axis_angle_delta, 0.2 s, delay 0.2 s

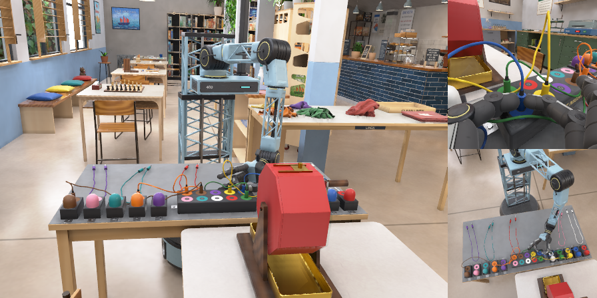R 830 -89 64, 71 -69 -15, -70 -72 0, 5, tips 0 -16 158, 30 95 176, 0 12 160, -30 95 176. Base. Camera 1984 -549 614, -91 29 -31, 30 95 4

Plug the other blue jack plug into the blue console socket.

position: -0.1 0.0 -0.1; rotation: 0.17 0.98 0.06 0.5; gripper: 6.4; thumb: 0.0 -3.3 1.8; index: 0.0 2.9 -1.8; middle: 0.0 3.3 1.6; ring: 0.0 2.3 -1.3
base: 0.0 0.0 0.0
